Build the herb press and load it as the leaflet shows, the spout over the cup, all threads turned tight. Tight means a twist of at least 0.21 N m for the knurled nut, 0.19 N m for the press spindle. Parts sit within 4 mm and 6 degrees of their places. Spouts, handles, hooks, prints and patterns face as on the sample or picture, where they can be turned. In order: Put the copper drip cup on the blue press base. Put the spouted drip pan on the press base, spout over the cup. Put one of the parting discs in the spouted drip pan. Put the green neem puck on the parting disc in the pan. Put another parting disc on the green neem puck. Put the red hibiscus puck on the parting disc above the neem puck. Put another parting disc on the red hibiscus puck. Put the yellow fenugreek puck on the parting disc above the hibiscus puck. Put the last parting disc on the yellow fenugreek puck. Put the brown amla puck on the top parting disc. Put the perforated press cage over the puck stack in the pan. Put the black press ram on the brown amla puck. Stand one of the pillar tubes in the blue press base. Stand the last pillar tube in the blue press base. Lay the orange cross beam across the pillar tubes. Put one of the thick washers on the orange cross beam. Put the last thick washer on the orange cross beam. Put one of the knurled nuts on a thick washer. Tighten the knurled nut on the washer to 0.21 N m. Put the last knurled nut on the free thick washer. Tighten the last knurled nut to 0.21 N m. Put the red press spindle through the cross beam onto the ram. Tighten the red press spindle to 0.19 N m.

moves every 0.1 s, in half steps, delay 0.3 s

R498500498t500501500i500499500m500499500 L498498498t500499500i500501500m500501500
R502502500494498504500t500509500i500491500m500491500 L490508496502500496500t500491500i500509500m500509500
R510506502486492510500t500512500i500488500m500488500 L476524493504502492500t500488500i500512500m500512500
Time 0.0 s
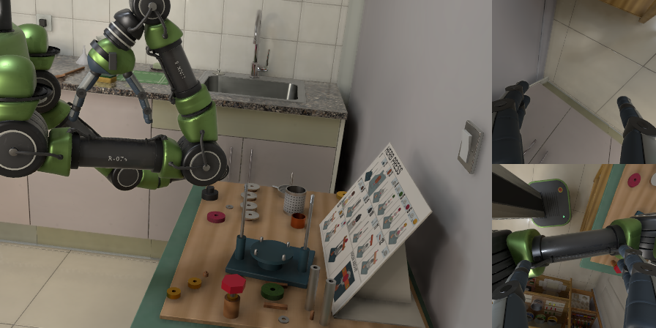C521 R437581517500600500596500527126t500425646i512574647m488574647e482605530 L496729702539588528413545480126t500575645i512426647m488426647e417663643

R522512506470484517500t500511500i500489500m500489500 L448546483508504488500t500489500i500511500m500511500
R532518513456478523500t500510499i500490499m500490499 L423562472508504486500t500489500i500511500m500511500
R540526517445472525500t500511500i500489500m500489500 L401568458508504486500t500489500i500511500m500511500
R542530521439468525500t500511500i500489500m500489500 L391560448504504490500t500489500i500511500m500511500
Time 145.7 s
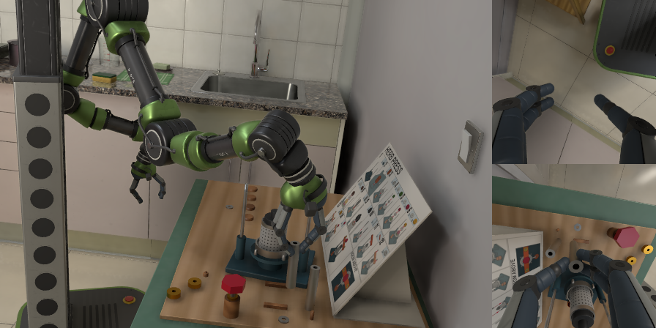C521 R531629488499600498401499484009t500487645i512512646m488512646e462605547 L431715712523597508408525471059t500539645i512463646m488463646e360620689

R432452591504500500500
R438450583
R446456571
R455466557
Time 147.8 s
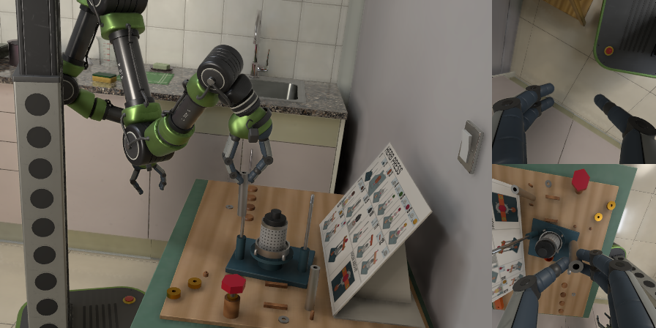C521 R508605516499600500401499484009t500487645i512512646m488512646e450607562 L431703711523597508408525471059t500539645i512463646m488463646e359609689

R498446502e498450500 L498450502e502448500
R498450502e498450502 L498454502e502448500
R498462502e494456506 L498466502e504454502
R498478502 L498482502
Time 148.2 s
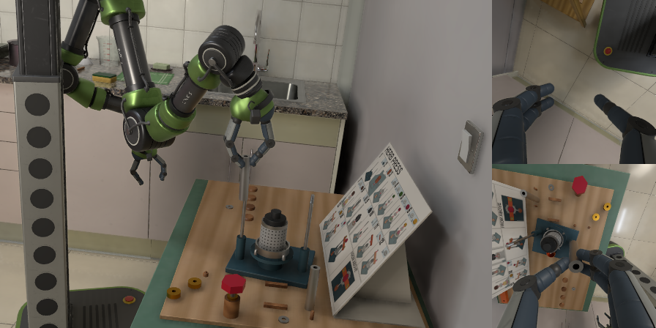C521 R508596516499600500401499484009t500487645i512512646m488512646e450598562 L431694712523597508408525471059t500539645i512463646m488463646e359600689

hold
hold
hold
hold
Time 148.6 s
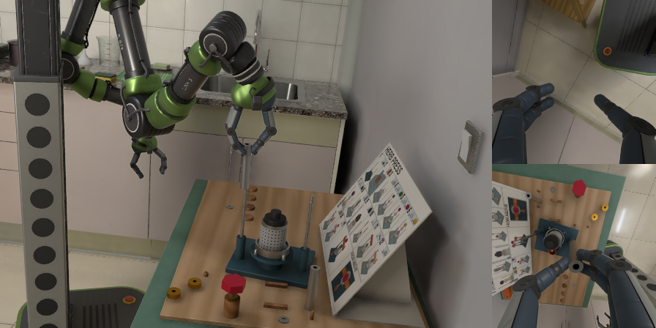C521 R508592516499600500401499484009t500487645i512512646m488512646e449593562 L431690712523597508408525471059t500539645i512463646m488463646e360595689

hold
R498492512498506498500
R502488522498514500500
R503490534498526500500
R507492542500534502500
R507496544500536502500
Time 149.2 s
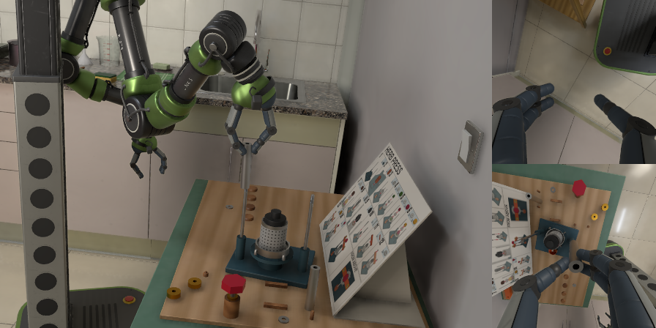C521 R508591517500600500401500487009t500487645i512512646m488512646e449593563 L431690712523597508408525471059t500539645i512463646m488463646e360595689

R505498540500532502500
R503502530500524502500
R502504522500516500500
R500504512500510500500
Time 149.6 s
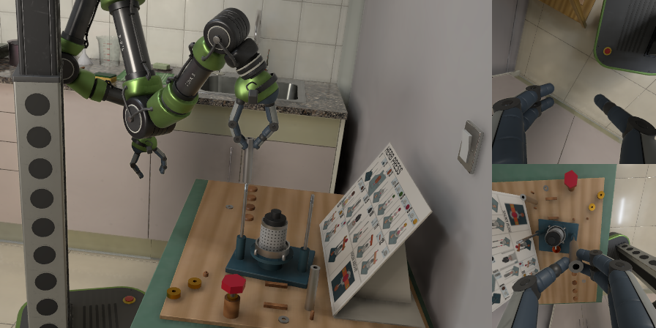C521 R510591524498600500400498508009t500487645i512512646m488512646e449595568 L431690712523597508408525471059t500539645i512463646m488463646e360595689

hold
hold
R498496502
hold
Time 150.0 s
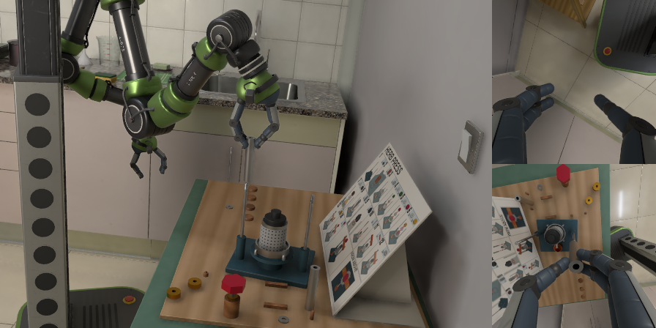C521 R510592527498600500401498515009t500487645i512512646m488512646e448596571 L431690712523597508408525471059t500539645i512463646m488463646e360595689

hold
R498500502500500502500
R498502502500500504500
R498506504
R498508502
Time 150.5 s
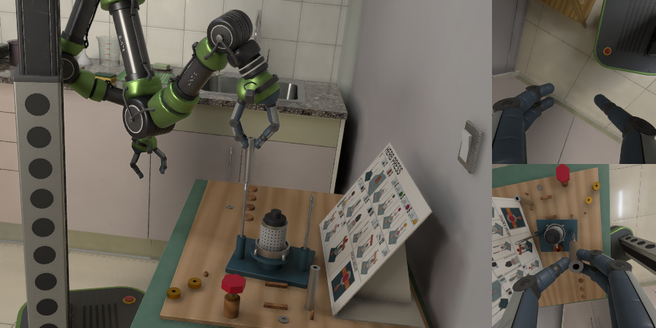C521 R510592527498600500401498515009t500487645i512512646m488512646e448596571 L431690712523597508408525471059t500539645i512463646m488463646e360595689

R498510502
R496508502
R496508502
R496508502
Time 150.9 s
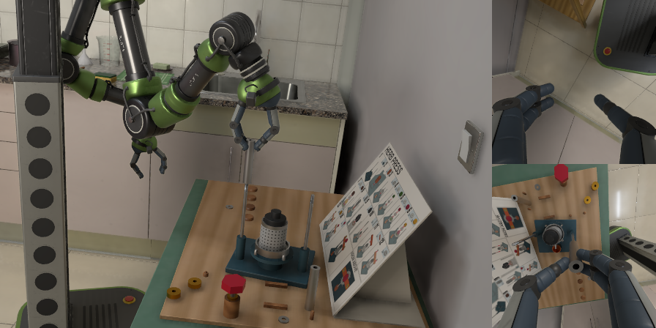C521 R510594527496600500401496515009t500487645i512512646m488512646e448596571 L431690712523597508408525471059t500539645i512463646m488463646e360595689

hold
hold
hold
hold
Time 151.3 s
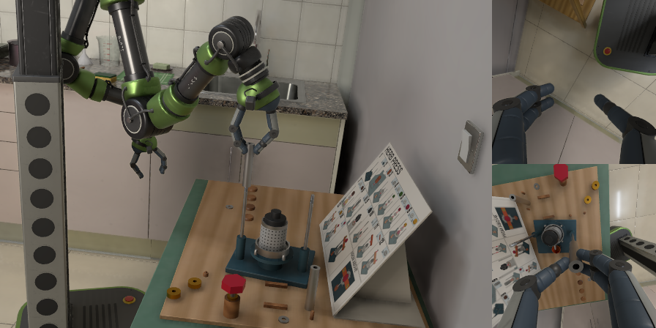C521 R510596527496600500401496515009t500487645i512512646m488512646e447596572 L431690712523597508408525471059t500539645i512463646m488463646e360595689

R498512502502500500500
R498530502
R498556502
R498574502
R498586502
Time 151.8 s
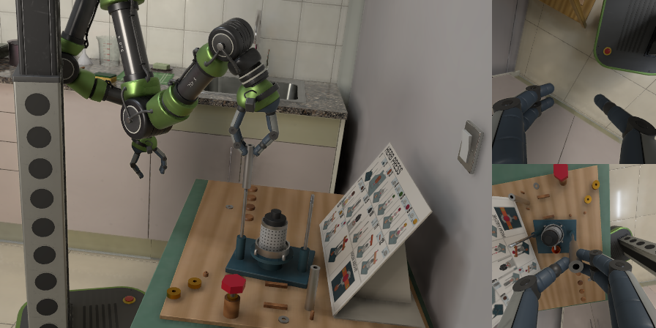C521 R510597527496600500401496515009t500487645i512512646m488512646e447597573 L431690712523597508408525471059t500539645i512463646m488463646e360595689

R498590502
R498590502
R496586502
R496570502
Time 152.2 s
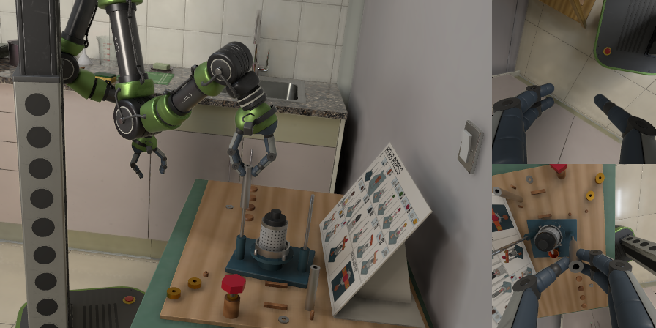C521 R510612527496600501401495515009t500487645i512512646m488512646e440599579 L431690712523597508408525471059t500539645i512463646m488463646e360595689

R498552500t500507497i500494497m500495498
R498528502t500502499i500498499m500498499
Rt500499500i500501500m500501500
Rt500498500i500502500m500502500
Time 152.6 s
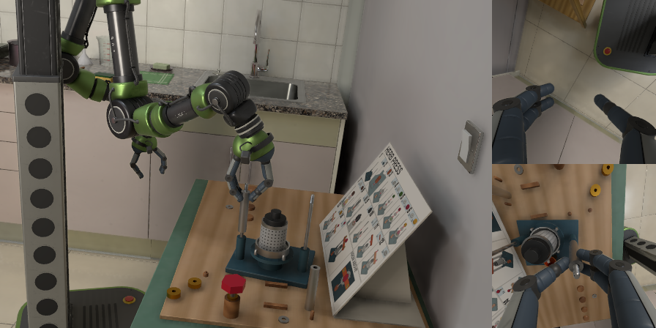C521 R510626527496600501401496515009t500487645i512512646m488512646e435601583 L431690712523597508408525471059t500539645i512463646m488463646e360595689

Rt500497500i500503500m500503500
Ri500503500m500503500
Rt500498500
Rt500499500
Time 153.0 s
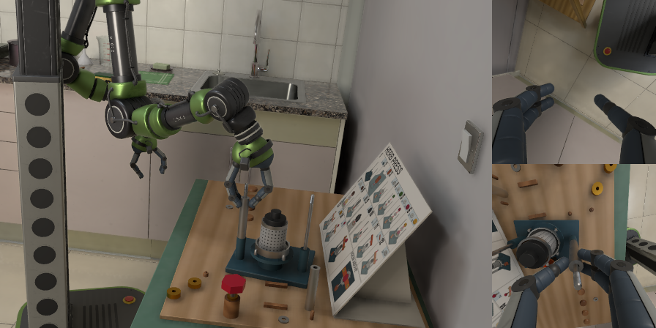C521 R510627527496600501401496515013t500484645i512514646m488514646e435601583 L431690712523597508408525471059t500539645i512463646m488463646e360595689

Rt500499500i500502500m500501500
Rm500501500
Rt500499500m500501500
Rm500501500
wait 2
R498482500
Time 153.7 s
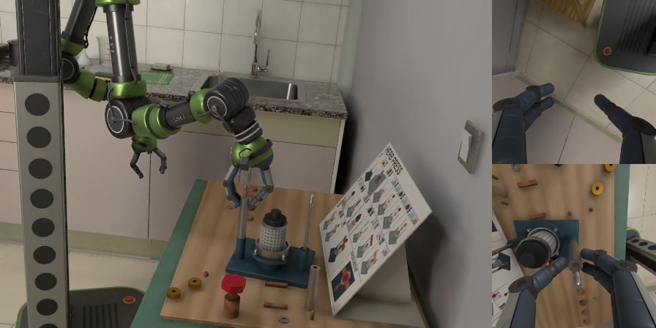C521 R510627527496600501401496515019t500481645i512518646m488518646e435601583 L431690712523597508408525471059t500539645i512463646m488463646e360595689

R498466500t500497500i500502500m500503500
R496458494
R496462486m500502500
R499482464500498500500
R507502442500494500500
R532522425500490500500
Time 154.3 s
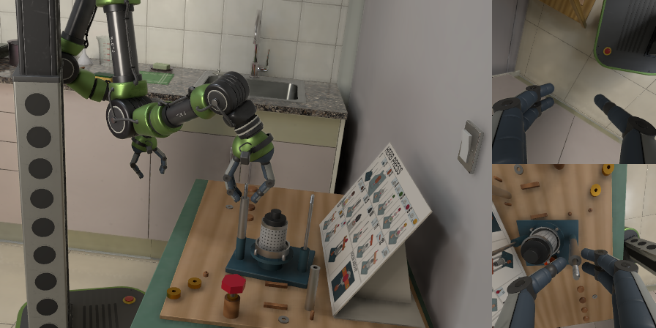C521 R510622526496600501401496515024t500479645i512519646m488520646e436600581 L431690712523597508408525471059t500539645i512463646m488463646e360595689

R556532417500488500500
R578534420500486500500
R590530422498486500500
R596522426498486498500
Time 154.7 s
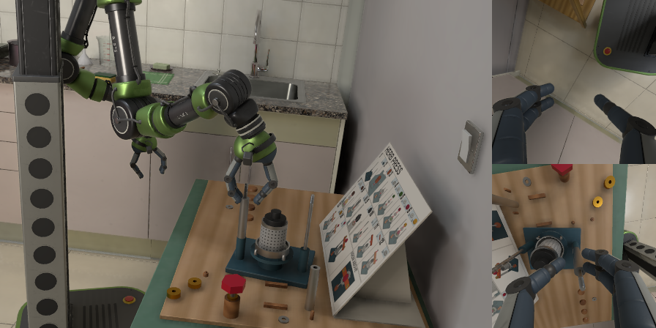C521 R513623516496600501401496512024t500478645i512520646m488520646e443598573 L431690712523597508408525471059t500539645i512463646m488463646e360595689

R596518428498486498500
R589518430498488498500
R583518430498488498500
R567520437498490498500
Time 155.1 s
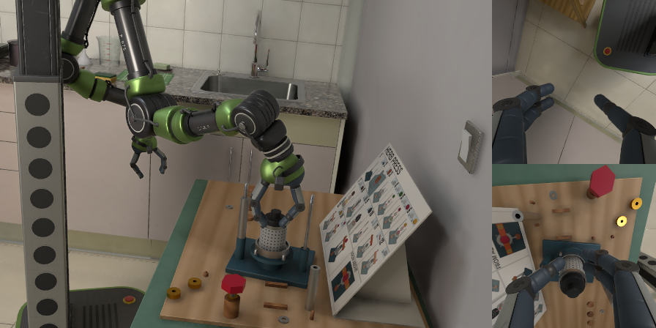C521 R529629502495600501400495503024t500478645i512520646m488520646e456590561 L431690712523597508408525471059t500539645i512463646m488463646e360595689

R553522445
R533524463500496498500
R519522476
R506514490498498498500
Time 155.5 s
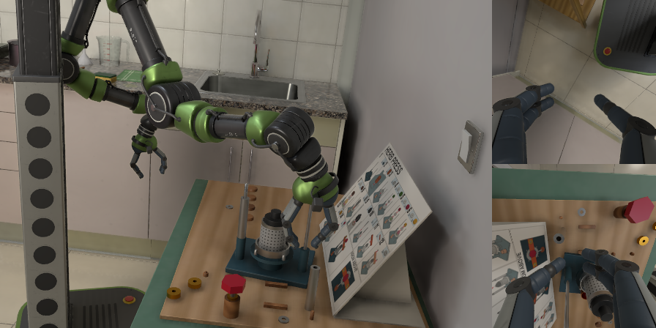C521 R542632492495600500400495497024t500478645i512520646m488520646e466581552 L431690712523597508408525471059t500539645i512463646m488463646e360595689

hold
hold
R498498502
hold
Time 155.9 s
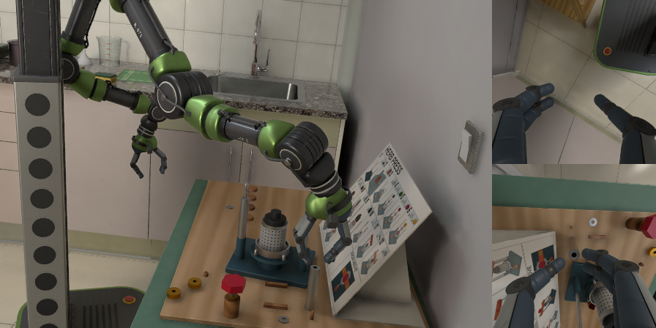C521 R547636486496600500400496495024t500478645i512520646m488520646e471574546 L431690712523597508408525471059t500539645i512463646m488463646e360595689

R498502502
R498514502
R496530504502498498500
R496538504
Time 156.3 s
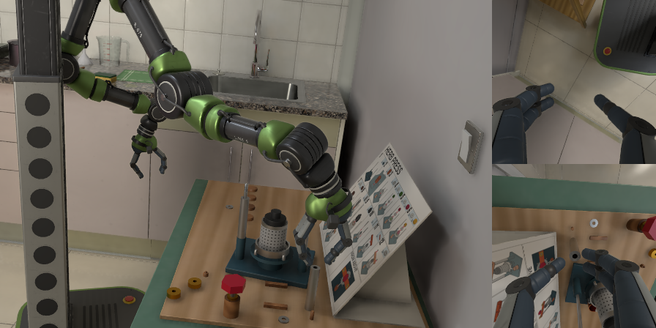C521 R547636486496600499400496495024t500478645i512520646m488520646e471574546 L431690712523597508408525471059t500539645i512463646m488463646e360595689

R496538502
R498524502
hold
hold
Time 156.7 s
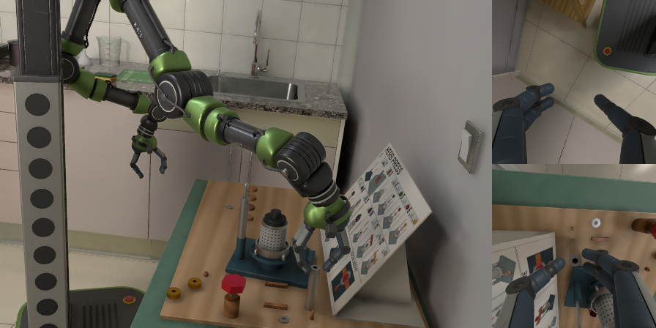C521 R547643486497600501400497494024t500478645i512520646m488520646e471574546 L431690712523597508408525471059t500539645i512463646m488463646e360595689

Rt500503500i500496500m500496500
R498498502t500504500i500495500
Rm500496500
Rt500504500i500495500m500495500
R498498500t500504500i500495500
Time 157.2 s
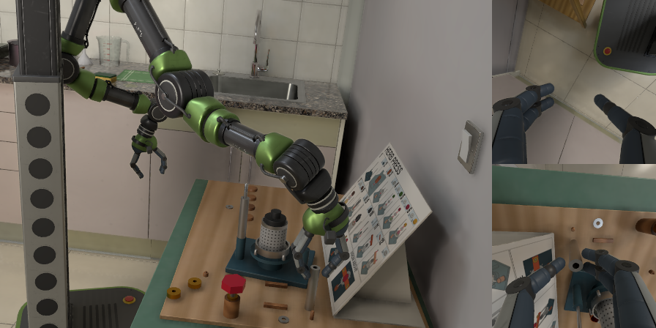C521 R547644486497600500400497494022t500480645i512518646m488518646e471573546 L431690712523597508408525471059t500539645i512463646m488463646e360595689

Ri500495500m500495500
Rt500499500i500500499m500495500
Rt500501500i500498499m500499500
Rt500506498i500496498m500497498
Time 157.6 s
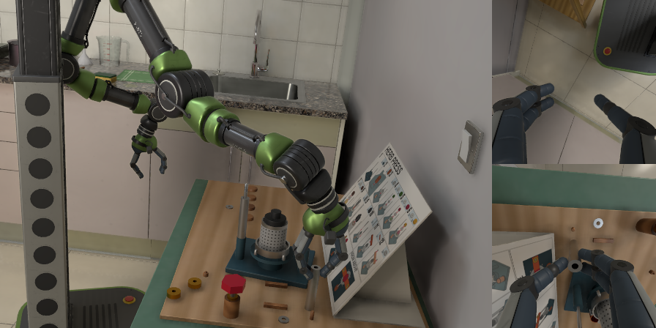C521 R547644486497600500400497494013t500484645i512514647m488514647e471573545 L431690712523597508408525471059t500539645i512463646m488463646e360595689

Rt500509497i500494498m500497498
Rt500506498i500495499
Rt500506497i500494498m500496498
Rt500505498
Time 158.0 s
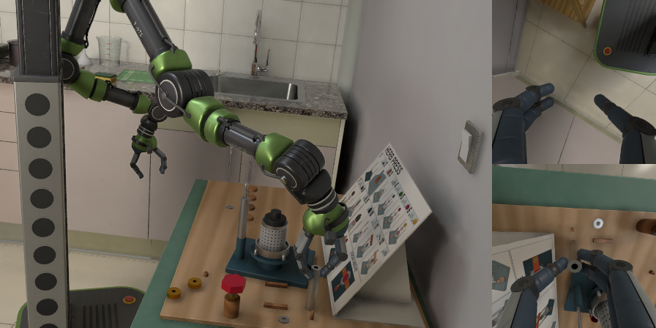C521 R547644486497600500400497494011t500485645i512513646m488512646e471573545 L431690712523597508408525471059t500539645i512463646m488463646e360595689

Rt500506498m500495498
hold
hold
R498478502
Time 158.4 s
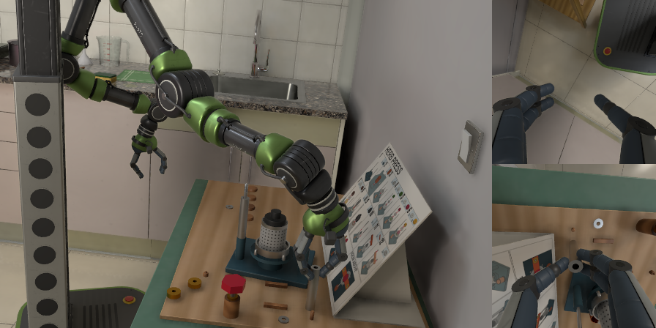C521 R547645486497600500400497494010t500486644i512512646m488512646e471573545 L431690712523597508408525471059t500539645i512463646m488463646e360595689

R498460502
R498442506
R498434516
R497420534t500507497i500494498
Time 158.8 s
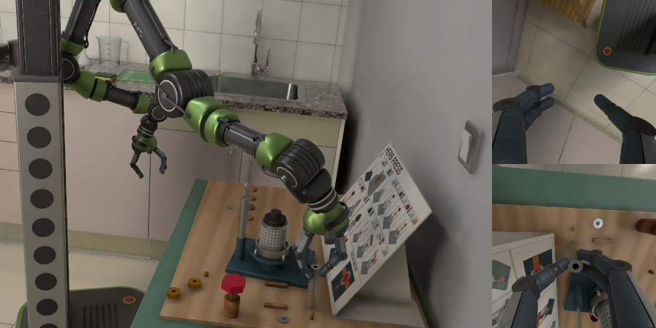C521 R547642486497600500400497494010t500486645i512512646m488512646e471574546 L431690712523597508408525471059t500539645i512463646m488463646e360595689

R497404550500498500500t500508497i500493498m500494498
R497390562t500509496i500492497m500493497
R495382564500498500500
R493380562500498500500m500493498
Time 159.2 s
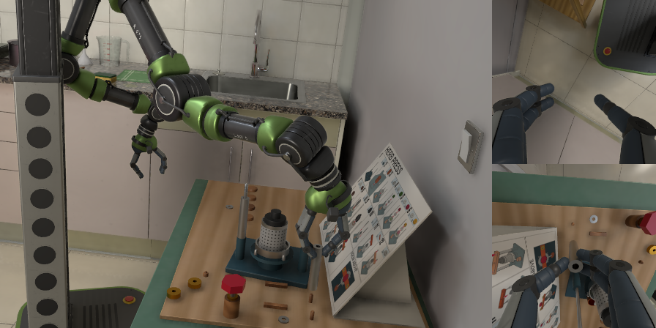C521 R547631489497600500400497494009t500486645i512512646m488512646e469576548 L431690712523597508408525471059t500539645i512463646m488463646e360595689

R493378560500496500500t500508497
R493382560
R495388562502496502500
R497408566
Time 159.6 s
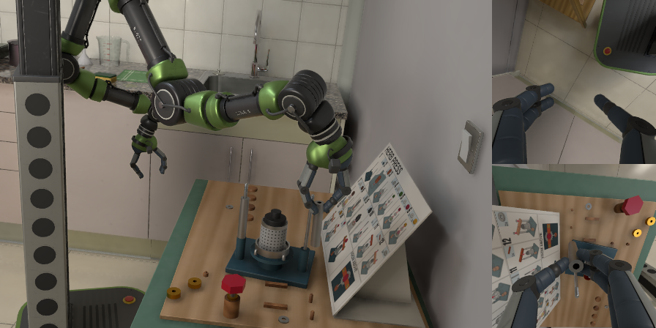C521 R546609501498600499400498492009t500486644i512512646m488512646e468581554 L431690712523597508408525471059t500539645i512463646m488463646e360595689

R499432566
R501464558
R501488544
R499500524500498500500
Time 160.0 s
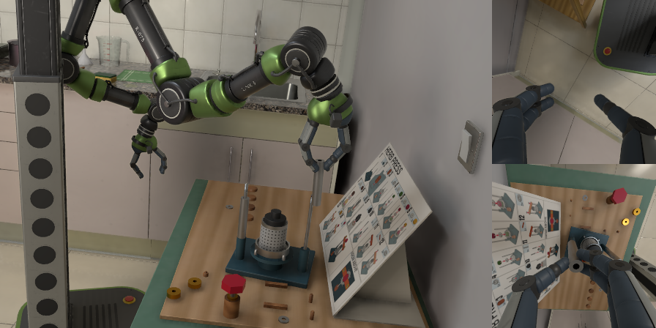C521 R546593512497600500400497490009t500486644i512512646m488512646e471580557 L431690712523597508408525471059t500539645i512463646m488463646e360595689

R498500510
hold
hold
R498498502500500502500
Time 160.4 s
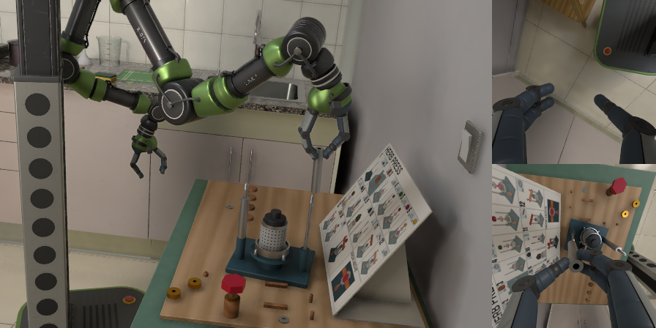C521 R546592518497600500401497490009t500486644i512512646m488512646e471581559 L431690712523597508408525471059t500539645i512463646m488463646e360595689

R498500504498500506500
R500502504498500508500
R500504504498500508500
R498508502
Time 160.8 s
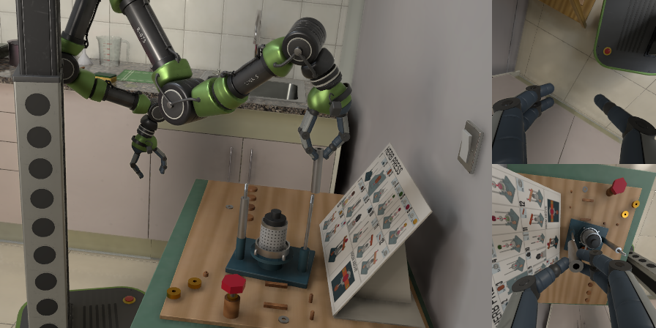C521 R546592518496600500401496490009t500486644i512512646m488512646e471581559 L431690712523597508408525471059t500539645i512463646m488463646e360595689

R496510502
R496510502
R496510502
R498506502
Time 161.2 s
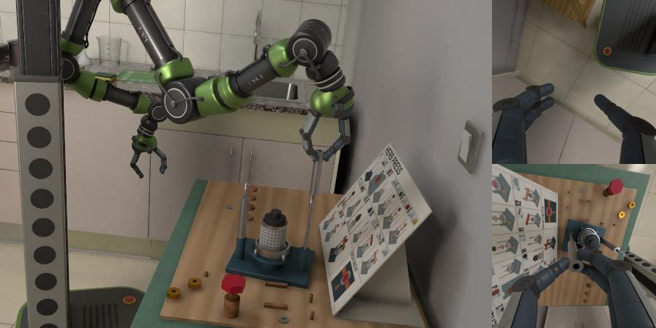C521 R546594518492600499401492490009t500486644i512512646m488512646e472581559 L431690712523597508408525471059t500539645i512463646m488463646e360595689

hold
R498498502
hold
hold
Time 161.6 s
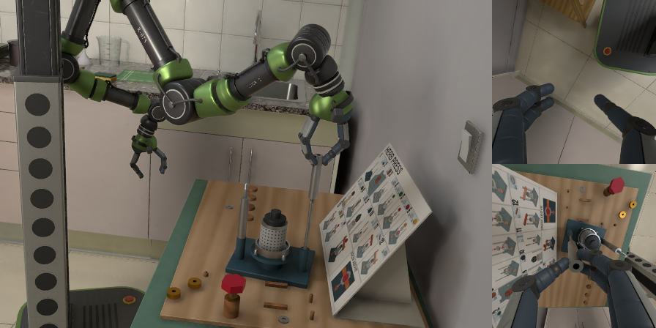C521 R546595518492600499401492490009t500486644i512512646m488512646e472581560 L431690712523597508408525471059t500539645i512463646m488463646e360595689

R496512500m500492497
R496530500498500500500
R496556500
R496574502
R496586502
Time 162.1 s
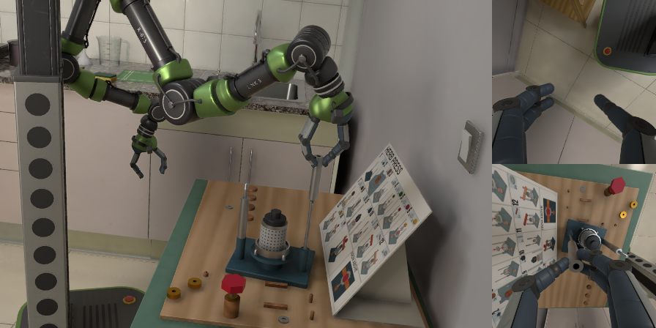C521 R546598518492600499401492490009t500486644i512512646m488512646e471582560 L431690712523597508408525471059t500539645i512463646m488463646e360595689

R496590502
R496590502
R496586502
R498570502
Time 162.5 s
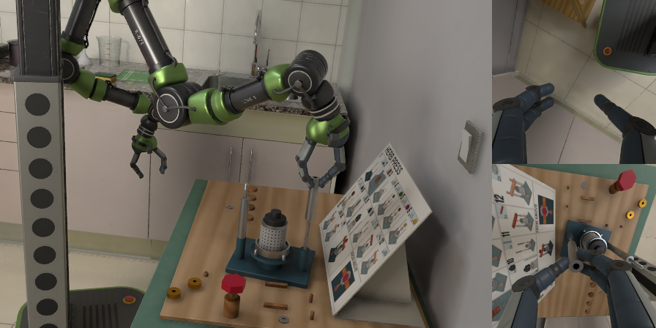C521 R546612518492600498401491490009t500486644i512512646m488512646e467586563 L431690712523597508408525471059t500539645i512463646m488463646e360595689

R498550502t500506498i500494497m500494497
R498526502t500502499i500498499m500498499
Rt500499500i500501500m500501500
Rt500498500i500502500m500502500
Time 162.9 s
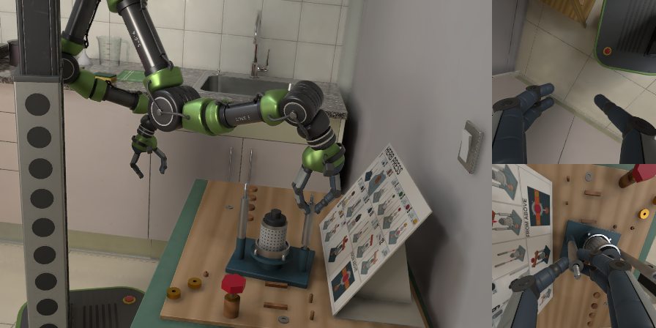C521 R546625518492600498401491490009t500486644i512512646m488512646e464588565 L431690712523597508408525471059t500539645i512463646m488463646e360595689

Rt500497500i500503500m500503500
hold
Ri500502500m500502500
Rt500501500
